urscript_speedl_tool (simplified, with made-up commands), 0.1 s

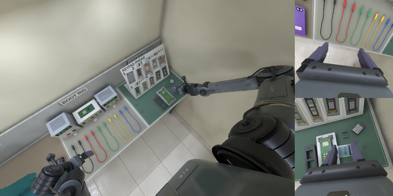R 237 811 457, -39 77 50, 79 0 61, 43. L -342 663 -70, 0 99 16, 71 -11 70, 94. Base. Head -40 66. Camera 891, 0 91 41, 100 0 0

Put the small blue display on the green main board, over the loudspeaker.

right: speedl(in_tool([0.009, -0.027, 0.008, 0.44, 0.00, -0.54]), a=5)
right: rq_move(146)
left: speedl(in_tool([0.000, 0.000, 0.000, 0.00, 0.00, 0.00]), a=5)
left: rq_move(0)
set_base([0.000, 0.000, 0.00])
set_head([0.00, 0.00])
